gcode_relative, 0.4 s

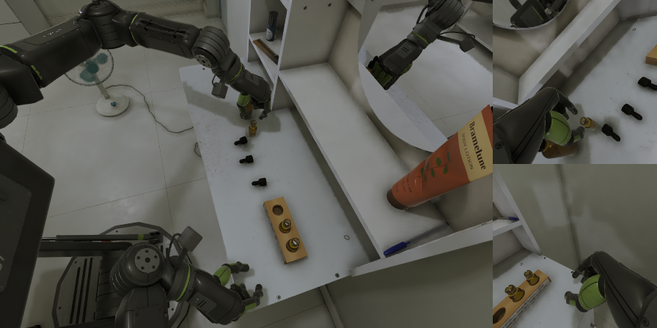R 468 -118 56, 65 29 -70, 41 -91 0, 17, tips 15 24 124, 15 69 125, 6 43 74, -10 40 66, -22 39 60. L 556 288 81, 0 0 -100, -99 15 0, 15, tips 15 -26 124, 15 -68 126, 6 -43 74, -10 -40 66, -21 -39 60. Base. Camera 428 -161 594, 13 50 -86, 98 -19 4

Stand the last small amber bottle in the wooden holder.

T2 G91 G1 X-0.6 Y-1.2 Z-0.2
